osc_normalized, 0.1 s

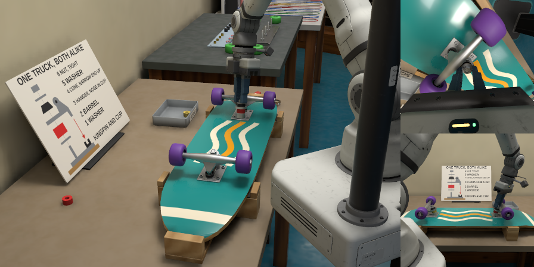R 560 59 953, -19 17 -97, -98 -14 17, 20. Base. Camera -651 718 1489, 83 -36 -43, -41 -91 -3

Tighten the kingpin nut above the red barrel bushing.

[0.000, 0.000, 0.000, 0.000, 0.000, 0.000, 0.49, 0.000, 0.000, 0.000]
